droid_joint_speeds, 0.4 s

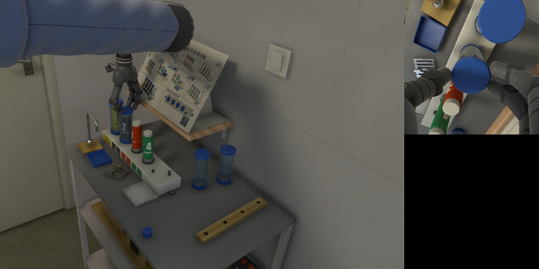R joints 79 14 -90 65 -83 -9 147, 904 -24 202, 1 0 -100, 99 -12 1, 52, tips 0 -40 177, 15 35 178, -15 35 178. Torso joints 917. Base. Camera -124 -708 814, 81 28 -51, 37 -92 8

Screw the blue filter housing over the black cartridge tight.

[0.08, 0.00, -0.15, 0.03, 0.08, 0.11, -1.37, 0.59, 0.000, -0.011, 0.000, 0.000, 0.013, 0.000, 0.000, 0.016, 0.000, 0.000, 0.000, 0.000, 0.000]
